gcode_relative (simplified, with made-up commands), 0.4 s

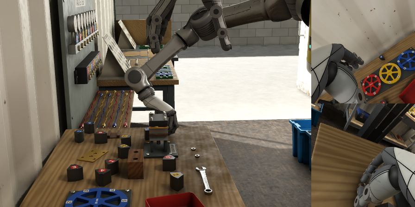R 522 -382 855, 0 0 -100, -87 50 0, 1, tips 18 39 122, 19 64 124, 7 49 68, -11 47 60. L 499 342 1266, 0 0 -100, -100 0 0, 104, tips 9 10 133, 25 -112 135, 6 -113 135, -11 -113 131. Base. Camera 570 1071 1349, -1 -97 -25, -100 2 -2

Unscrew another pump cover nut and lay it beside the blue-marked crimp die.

T1 G91 G1 X0.0 Y0.0 Z0.0 A0.0 B0.0 C0.0 S3.9
T1 M100 (thumb) -0.7 -4.0 0.6
T1 M100 (index) -0.1 4.2 0.8
T1 M100 (middle) 0.0 -1.5 -0.1
